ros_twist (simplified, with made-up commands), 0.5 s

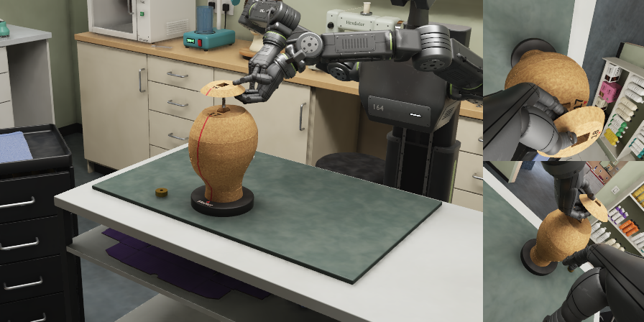R 470 -238 1122, 0 1 -100, 100 1 0, 81, tips 13 -11 103, 20 88 105, 5 90 105, -8 33 55, -18 33 50. L 665 -191 1173, 74 -67 5, -9 -2 100, 8, tips 12 -28 104, 18 -50 105, 3 -49 105, -11 -46 102, -23 -45 91. Base. Camera 1923 733 1591, -76 -54 -36, -59 81 2

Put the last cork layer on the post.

right_twist: {linear: {x: 0.001, y: 0.002, z: 0.002}, angular: {x: 0.00, y: 0.00, z: 0.00}}
right_gripper: {position: 0.080}
right_thumb: {thumb_x: 0.000, thumb_y: 0.000, thumb_z: 0.000}
right_index: {index_x: 0.000, index_y: 0.000, index_z: 0.000}
right_middle: {middle_x: 0.000, middle_y: 0.000, middle_z: 0.000}
right_ring: {ring_x: 0.000, ring_y: 0.000, ring_z: 0.000}
right_little: {little_x: 0.000, little_y: 0.000, little_z: 0.000}
left_twist: {linear: {x: -0.001, y: 0.003, z: 0.000}, angular: {x: 0.00, y: 0.00, z: 0.00}}
left_gripper: {position: 0.000}
left_thumb: {thumb_x: 0.000, thumb_y: 0.000, thumb_z: 0.000}
left_index: {index_x: -0.001, index_y: -0.003, index_z: 0.002}
left_middle: {middle_x: 0.000, middle_y: 0.000, middle_z: 0.000}
left_ring: {ring_x: 0.000, ring_y: 0.000, ring_z: 0.000}
left_little: {little_x: 0.000, little_y: 0.000, little_z: 0.000}
cmd_vel: {linear: {x: 0.000, y: 0.000}, angular: {z: 0.000}}
